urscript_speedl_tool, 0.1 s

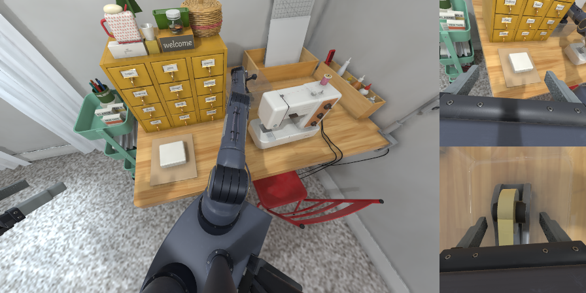R 176 678 849, 32 91 27, 34 16 -93, 88. L -412 329 101, 19 52 83, 98 -18 -11, 110. Camera 715, 0 84 54, 100 0 0

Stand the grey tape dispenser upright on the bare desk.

speedl(in_tool([0.000, 0.000, 0.000, 0.00, 0.00, 0.00]), a=5) # right
rq_move(145) # right
speedl(in_tool([0.000, 0.000, 0.000, 0.00, 0.00, 0.00]), a=5) # left
rq_move(0) # left
